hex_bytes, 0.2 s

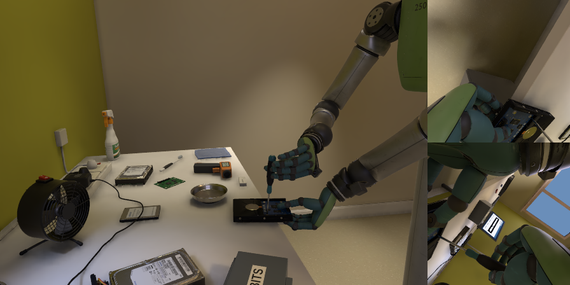R 133 240 666, -96 13 -26, 27 6 -96, 13, tips 12 30 126, 21 58 124, 4 58 123, -12 66 122, -27 70 109. L 166 369 704, -96 6 29, -1 -98 18, 10, tips 16 -30 126, 23 -56 124, 4 -54 121, -12 -53 120, -28 -62 109. Camera 373, -1 24 97, 100 4 0

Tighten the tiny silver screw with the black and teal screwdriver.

80081A8039A5816835FFE800800800800800800800800800800800800800800800800800800800800800FFF800800800800800800800800800800800800800800800
